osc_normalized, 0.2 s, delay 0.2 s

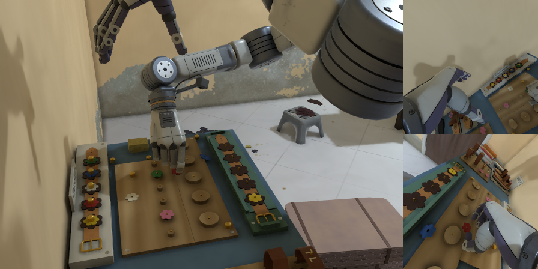R 559 -153 14, -1 0 -100, -9 100 0, 19, tips 17 23 107, 17 71 108, 6 43 74, -10 40 66, -21 39 59. L 611 27 355, 0 0 -100, -100 0 0, 96, tips 15 12 123, 21 -106 124, 4 -106 125, -13 -107 122, -28 -104 102. Base. Camera 608 659 546, -12 -87 -48, -99 14 -1

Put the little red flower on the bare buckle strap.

[0.002, 0.000, -0.009, 0.000, 0.000, 0.000, 0.59, 0.000, 0.000, 0.000, 0.000, 0.000, 0.000, 0.000, 0.000, 0.000, 0.000, 0.000, 0.000, 0.000, 0.000, 0.000, 0.000, 0.000, 0.000, 0.000, 0.000, 0.000, -1.00, 0.000, 0.000, 0.000, 0.000, 0.000, 0.000, 0.000, 0.000, 0.000, 0.000, 0.000, 0.000, 0.000, 0.000, 0.000, 0.000, 0.000, 0.000]
